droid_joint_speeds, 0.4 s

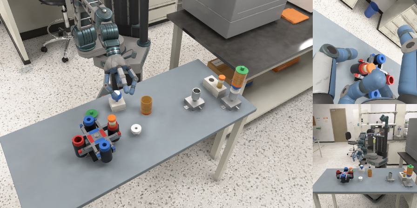R joints 45 -91 10 97 12 24 95, 609 240 253, 65 41 -63, 53 -85 -1, 47, tips 0 -33 157, 93 0 158, 0 33 157, 23 0 99. Torso joints 500. Base. Camera 1386 514 1055, -68 -11 -73, -21 98 4

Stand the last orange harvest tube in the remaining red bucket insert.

[-0.05, -0.44, -0.34, 0.35, 0.10, -0.01, 0.06, 0.71, 0.000, 0.000, 0.000, 0.000, 0.000, 0.000, 0.000, 0.000, 0.000, 0.000, 0.000, 0.000, 0.000, 0.000, 0.000, 0.000]
